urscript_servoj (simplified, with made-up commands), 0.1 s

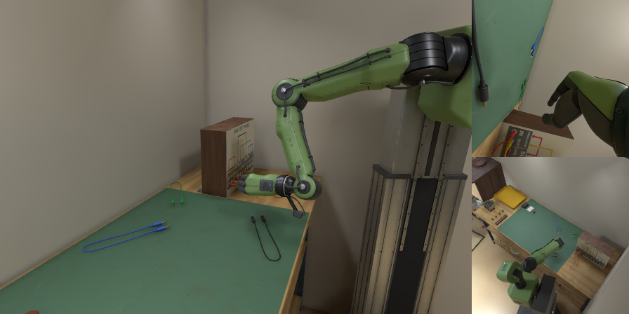R joints -63 60 105 -112 83, -49 -596 120, -89 -38 -26, 35 -92 15, 9, tips 15 30 124, 15 64 125, 6 44 74, -10 40 66. Torso joints 770. Base. Camera 829 -618 478, -96 -1 -28, -1 100 1
servoj([-1.0989, 1.0502, 1.8367, -1.9584, 1.4472])
rq_move(230)
set_thumb([0.015, 0.030, 0.124])
set_index([0.015, 0.064, 0.125])
set_middle([0.006, 0.044, 0.074])
set_ring([-0.010, 0.040, 0.066])
set_torso([0.770])
set_base([0.000, 0.000, 0.0000])

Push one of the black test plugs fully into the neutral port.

servoj([-1.1040, 1.0492, 1.8386, -1.9563, 1.4523])
rq_move(229)
set_thumb([0.015, 0.029, 0.124])
set_index([0.015, 0.063, 0.125])
set_middle([0.006, 0.044, 0.073])
set_ring([-0.010, 0.040, 0.065])
set_base([0.000, 0.000, 0.0191])
